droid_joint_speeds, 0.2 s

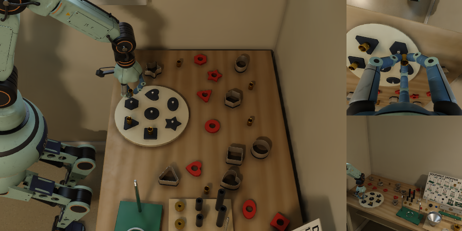R joints -9 5 120 -2 44 -60, 369 62 866, 1 1 -100, 34 94 1, 13, tips 0 -14 146, 13 7 145, -12 7 146. Torso joints 143. Base. Camera 503 -876 1987, 1 60 -80, 100 -2 0

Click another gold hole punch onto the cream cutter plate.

[0.15, 0.04, 0.07, 0.04, -0.11, -0.18, 1.00, 0.000, 0.000, 0.000, 0.000, 0.000, 0.000, 0.000, 0.000, 0.000, 0.000, 0.000, 0.000, 0.00]
